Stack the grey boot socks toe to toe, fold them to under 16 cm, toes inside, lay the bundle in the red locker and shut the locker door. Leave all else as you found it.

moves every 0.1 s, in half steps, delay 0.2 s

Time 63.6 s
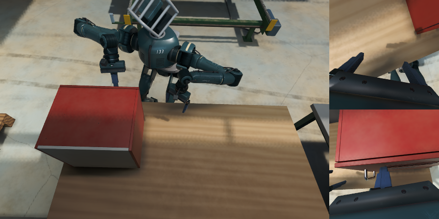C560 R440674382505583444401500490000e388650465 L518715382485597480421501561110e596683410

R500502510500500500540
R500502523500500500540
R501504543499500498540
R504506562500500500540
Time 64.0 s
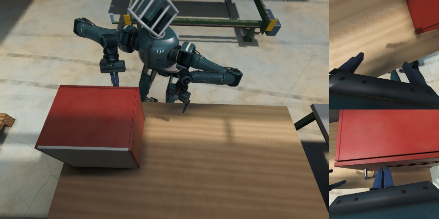C560 R440674383506583444401500489008e388650465 L518715382485597480421501561110e596683410

R503510580500500500540
R505510589500500500540e472496554
R502510586500500500535
R504510574
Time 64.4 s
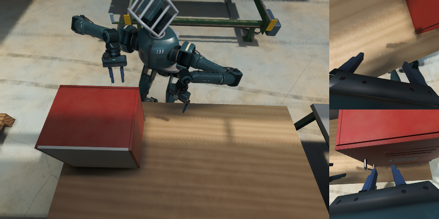C560 R441675395506582444401500489044e382650472 L518715382485597480421501561110e596683410

R502508553
R502504532
R501502514
hold
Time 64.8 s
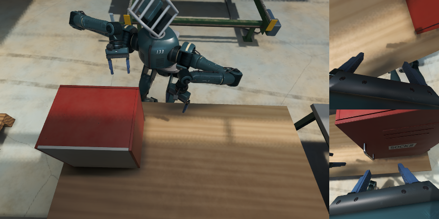C560 R441677410506582443401500489079e377650481 L518715382485597480421501561110e596683410

hold
hold
hold
hold
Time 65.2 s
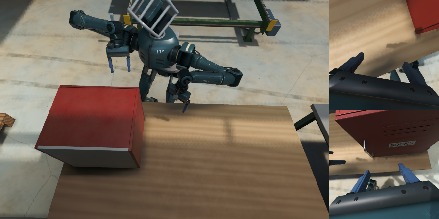C560 R441677412506582443401500489079e377650482 L518715382485597480421501561110e596683410

hold
hold
hold
hold
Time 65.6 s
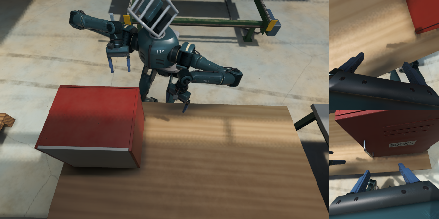C560 R441677412506582444401500489079e377650482 L518715382485597480421501561110e596683410

hold
hold
hold
hold
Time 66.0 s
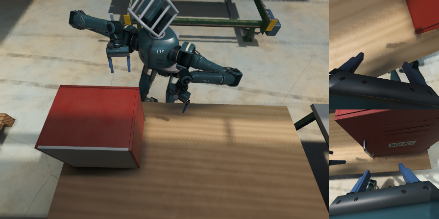C560 R441677412506582444401500489079e377650482 L518715382485597480421501561110e596683410

done
